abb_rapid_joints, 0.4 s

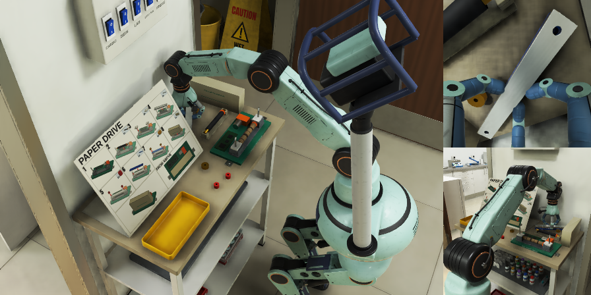R joints 9 39 62 0 71 -29, 585 -105 9, -7 -2 -100, 94 34 -7, 27, tips 0 -26 133, 15 11 130, -15 11 130. Torso joints 143. Base. Camera -7 1120 1272, 24 -65 -72, -94 -34 0
MoveAbsJ [9.3,39.1,62.1,0.0,71.1,-29.1], vmax, fine, tool0;
g_MoveTo 26.7;
Set_thumb [0.0,-25.8,132.8];
Set_index [15.5,11.4,129.8];
Set_middle [-15.2,11.5,130.2];
Set_torso [142.8];
Set_base [0.0,0.0,0.0];

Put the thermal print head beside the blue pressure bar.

MoveAbsJ [9.2,39.0,62.4,0.0,70.7,-29.0], vmax, fine, tool0;
g_MoveTo 24.4;
Set_thumb [0.0,-25.7,133.6];
Set_index [14.4,11.4,129.7];
Set_middle [-14.1,11.5,130.1];
Set_base [0.1,0.0,0.0];
